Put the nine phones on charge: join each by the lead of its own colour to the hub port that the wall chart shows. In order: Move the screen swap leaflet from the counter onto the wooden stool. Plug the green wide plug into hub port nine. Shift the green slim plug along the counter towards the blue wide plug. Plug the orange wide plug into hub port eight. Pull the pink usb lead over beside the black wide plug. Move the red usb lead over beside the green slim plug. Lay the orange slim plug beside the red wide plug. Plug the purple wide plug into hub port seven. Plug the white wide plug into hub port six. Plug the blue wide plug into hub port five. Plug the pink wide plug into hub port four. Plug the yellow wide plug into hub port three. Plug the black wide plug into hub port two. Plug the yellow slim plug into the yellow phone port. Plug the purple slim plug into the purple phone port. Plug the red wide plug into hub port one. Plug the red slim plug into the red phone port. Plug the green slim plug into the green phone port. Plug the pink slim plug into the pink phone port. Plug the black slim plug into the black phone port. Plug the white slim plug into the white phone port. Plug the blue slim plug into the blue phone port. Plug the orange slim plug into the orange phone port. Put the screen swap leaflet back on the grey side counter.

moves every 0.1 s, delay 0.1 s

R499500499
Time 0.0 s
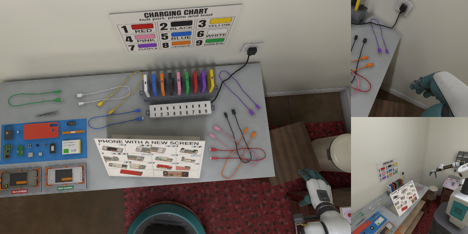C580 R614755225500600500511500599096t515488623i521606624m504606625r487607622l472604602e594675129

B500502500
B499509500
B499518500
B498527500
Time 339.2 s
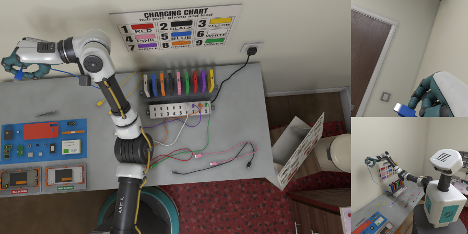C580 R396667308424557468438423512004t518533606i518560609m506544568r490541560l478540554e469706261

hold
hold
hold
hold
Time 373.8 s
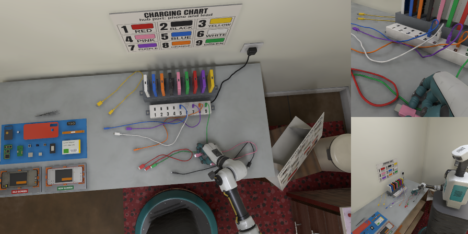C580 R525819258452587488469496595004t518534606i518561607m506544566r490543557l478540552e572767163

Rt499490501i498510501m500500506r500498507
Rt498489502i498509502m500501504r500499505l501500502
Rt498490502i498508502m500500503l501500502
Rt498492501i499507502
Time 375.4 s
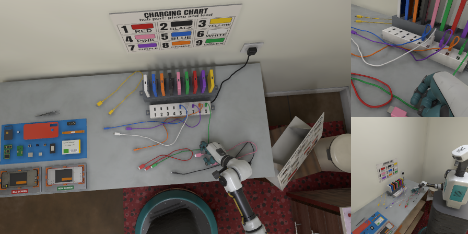C580 R528814258453587488470497595016t517525606i517568608m506543574r490540566l478539560e577764163

R493510499499504500500
R494510499t500503500
R495509499t500501500i500499500
R495508499t500500499i500497499m500500499l501500500
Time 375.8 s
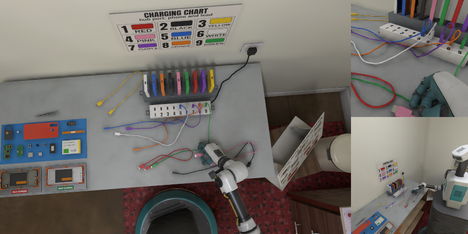C580 R526817258452587489475498597010t517529607i518564608m506543574r490540566l478539560e573766162

R495507499t500501500i500499500m499500500
R497505499t500503499i500496499m500500499
Rt500507498i501493497m500500497r500500497l500500497
Rt500504501i501496500m500500501r500501500l500499500
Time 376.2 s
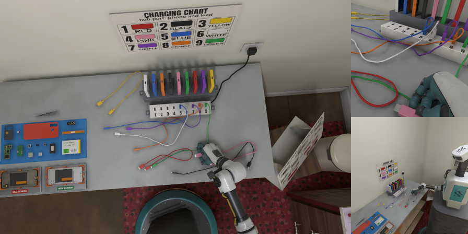C580 R525819258452587490474497597007t518530605i518562607m506543573r490540566l479539559e571767162

R499504500t500501502i500501501r500500501l500500501
Rt500503500i501497499m500500501r500500501l500500501
R498504500t500508497i501492496m500500497r500500497l501501498
Rt501512495i502488494r500500497
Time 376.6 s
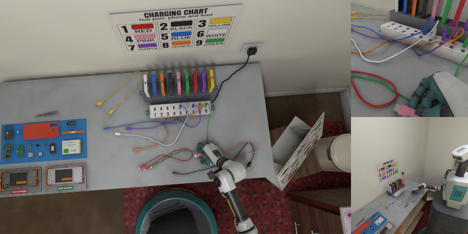C580 R525819258452587490474497597004t519533605i519560607m506543574r490540566l478539559e571767162

Rm500500497r500500497l501501497
Rm500500497r500500497l500500498
Rt500512495i502488494m500500497l500500498
Rm500500497r500500497l500500498
hold
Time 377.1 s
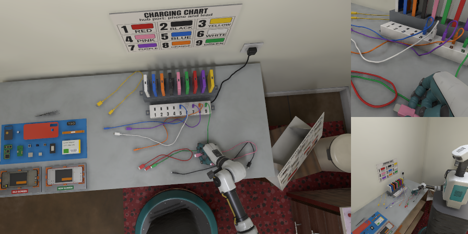C580 R525819258452587490475497597004t519533605i519560607m506543569r490540561l479540555e571767162

Rm500500497r500501497l500501498
R499503499
R499497499t500510496i500489495m500500497r500501498l500501498
R499490499t500509496i500490495m500501498r500501498l500501498
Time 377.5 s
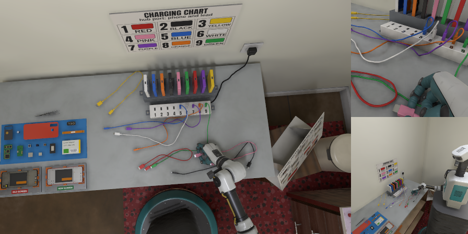C580 R525819258452587490475497597003t519533606i520560608m506543565r490541558l478541553e571767162

R499479500t500507497i500492496
R500471500501500500500t500504498i501495497m500501499r500501499
R501461499503498498500t500503499i501495498r500501500
R503451499505496497500m500500501l501500501
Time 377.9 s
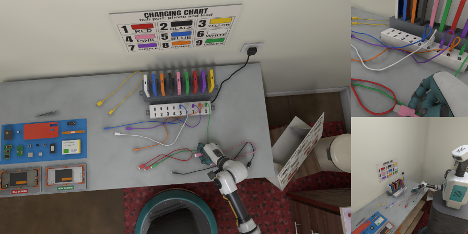C580 R525811258452587490475497597004t518533606i518560608m506544563r490542556l478542551e574765161

R504444499506495496500r500500501
R504440499505495495500t500505498
R503438499504495493500i501494497m500501500r499501500
R501436500503495493500t500506497m500501499r499501499l500500499
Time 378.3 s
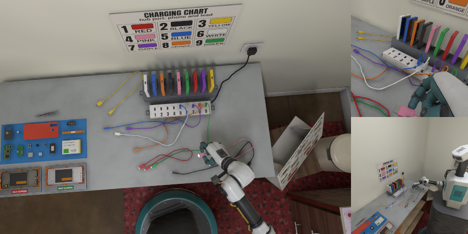C580 R527788258458590494469492595004t518533606i518560608m506544564r490542557l479542552e588756164

R499437500503496493500i501493496
R498437500502496493500t501507497i502492496
R497437500501497493500
R497437500501498495500
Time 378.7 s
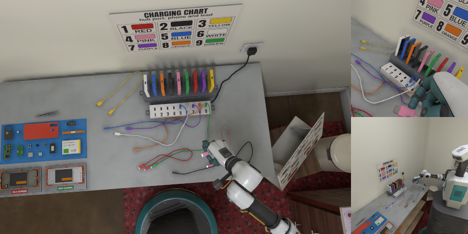C580 R528761258468595496462491592005t518533606i518560608m506545563r490543556l478542551e602737176

R496438500501498497500i501493496
R495438500501498499500t500504498i500495497
R494437501501498501500t500503499i499496498l500500501
R494438501502498503500i500496498m500499501r500500501
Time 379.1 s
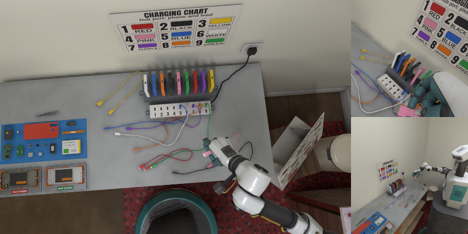C580 R527731258473596497459492591005t518533606i518560608m506545563r490543556l478542551e607716188

R493438501502498506500t501504498i501495498
R492438501502498507500i501496498
R490439501503497509500m500500501
R489440501503497509500l501499501
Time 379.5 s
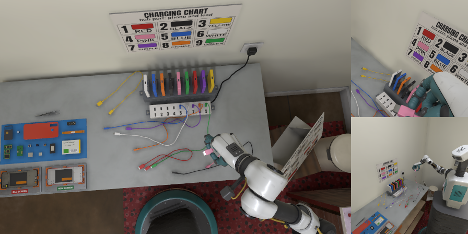C580 R525708258467594498457486589004t518533606i518560608m506544564r490543557l478542552e600718198

R490445501503497509500t500503499
R490451500503497508500r500499501
R493463500502498506500t500504498i501495497
R495476500501499504500t500505498m500500499r500500499l500501499
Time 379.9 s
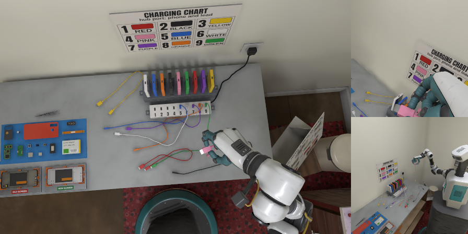C580 R520684259455589501456477587004t518533606i518560608m506544565r490542558l478541553e586717212

R497488500t500503498i500496498
R498496499m501500500r500501500
Rm500500501r500500501l501499501
Rt500503499
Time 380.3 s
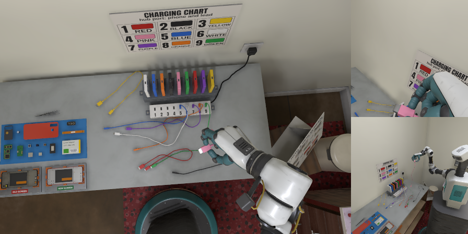C580 R519677259452588501456475586004t518533606i518560608m506544564r490542557l478542552e581715217

hold
hold
R498501499
hold
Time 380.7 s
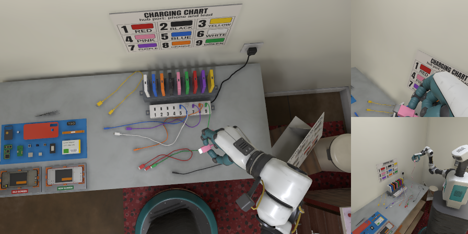C580 R519677259452588501456474586004t518533606i518560608m506544565r490542558l479541553e581715217

hold
R498500499
hold
hold
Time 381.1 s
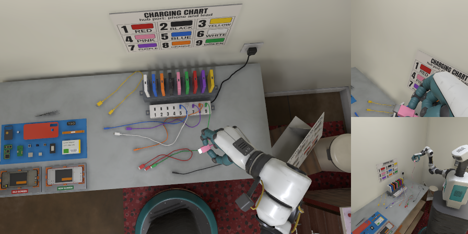C580 R519677259452588501456475586004t518533606i518560608m506544565r490542558l479541553e580715217

hold
hold
hold
hold
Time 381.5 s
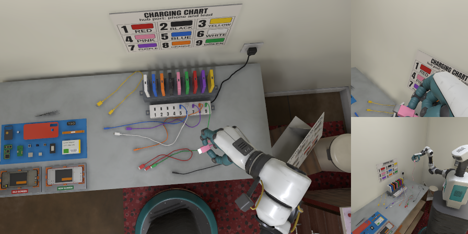C580 R519677259452588501456475586004t518533606i518560608m506544565r490542558l479541553e580715217

hold
hold
hold
hold
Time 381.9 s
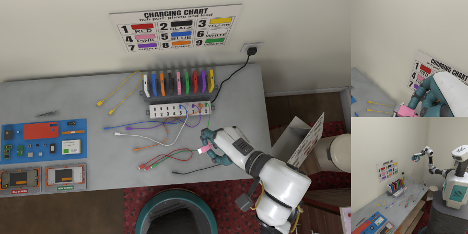C580 R519677259452588501456474586004t518533606i518560608m506544565r490542558l479541553e580715217

hold
hold
R499501499
hold
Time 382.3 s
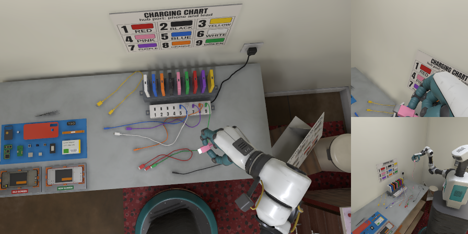C580 R519677259452588501456474586004t518533606i518560608m506544565r490542558l479541553e580715217

hold
hold
hold
hold
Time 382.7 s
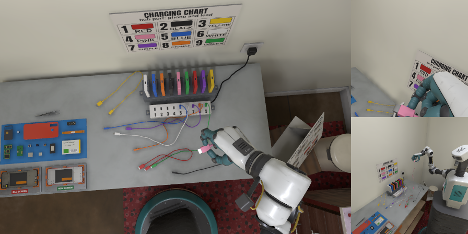C580 R519677259452588501456474586004t518533606i518560608m506544565r490542558l479541553e580715217

hold
hold
hold
hold
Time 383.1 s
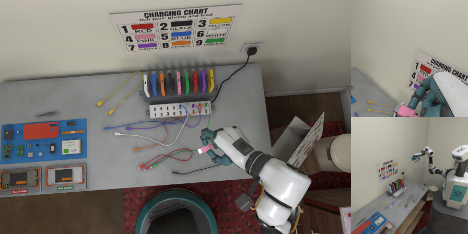C580 R519677259452588501456474586004t518533606i518560608m506544565r490542558l479541553e580715217

hold
hold
hold
hold
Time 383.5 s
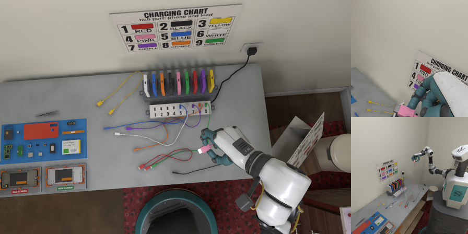C580 R519677259452588501456474586004t518533606i518560608m506544565r490542558l479541553e580715217

hold
hold
hold
hold
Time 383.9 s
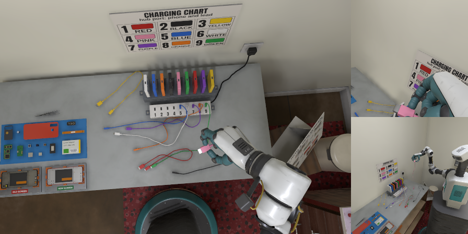C580 R519677259452588501456474586004t518533606i518560608m506544565r490542558l479541553e580715217

hold
hold
hold
hold
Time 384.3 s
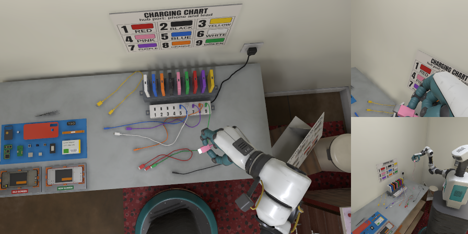C580 R519677259452588501456474586004t518533606i518560608m506544565r490542558l479541553e580715217

hold
B501501503
B504505513
B509510526
R495501501500500500500 B514516540
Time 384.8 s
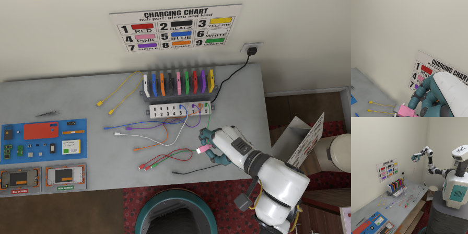C580 R517677259451587501455474585004t518533606i518560608m506544565r490542558l479541553e578715219

B518520551
B522525561
R498501500 B523527568
B524529573
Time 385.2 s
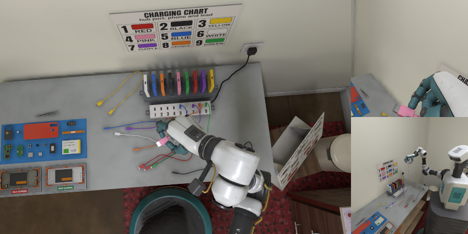C580 R486677265452587493443474578004t518533606i518560608m506544565r490542558l479541553e553716234

B524529573
B524529572
B523528570
B521525562
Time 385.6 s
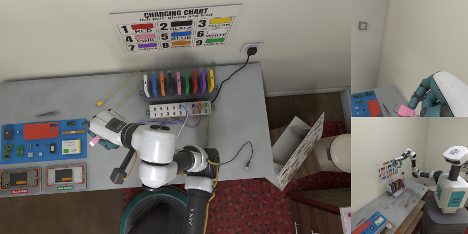C580 R436677265455587481425474561004t518533606i518560608m506544565r490542558l479541553e504716252

B519521554
B515516542
B510511530
B505506516
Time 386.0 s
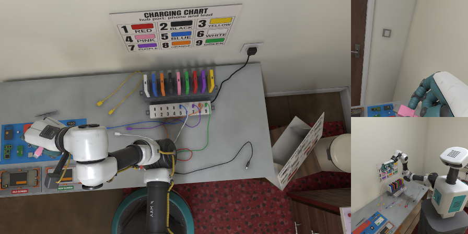C580 R405677258459587475417475549004t518533606i518560608m506544565r490542558l479541553e479715256

hold
hold
hold
hold
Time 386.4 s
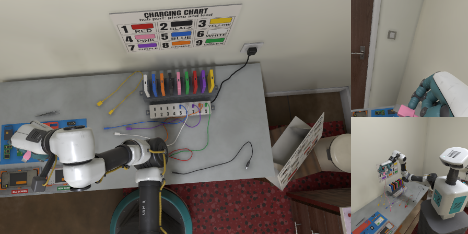C580 R403677257459587474416474548004t518533606i518560608m506544565r490542558l479541553e478715256

hold
hold
hold
hold
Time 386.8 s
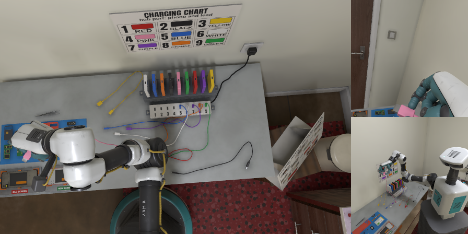C580 R403677257459587474416474548004t518533606i518560608m506544565r490542558l479541553e477716256

hold
hold
hold
hold
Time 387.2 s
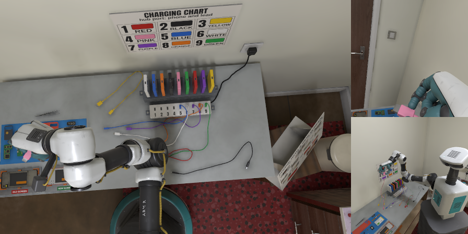C580 R403677257459587474416474548004t518533606i518560608m506544565r490542558l479541553e478715256

hold
hold
hold
hold
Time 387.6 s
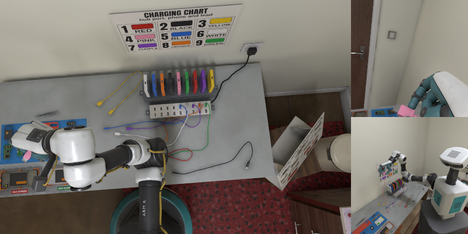C580 R403677257459587474416474548004t518533606i518560608m506544565r490542558l479541553e478715256

hold
hold
hold
hold
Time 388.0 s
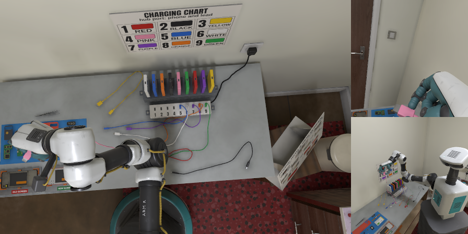C580 R403677257459587474416474548004t518533606i518560608m506544565r490542558l479541553e478715256

hold
hold
hold
hold
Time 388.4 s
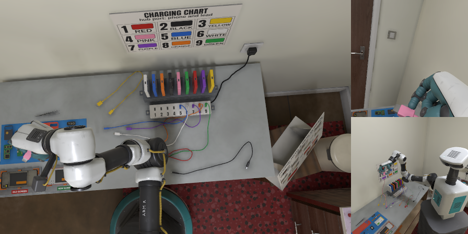C580 R403677257459587474416474548004t518533606i518560608m506544565r490542558l479541553e478715256

hold
hold
hold
hold
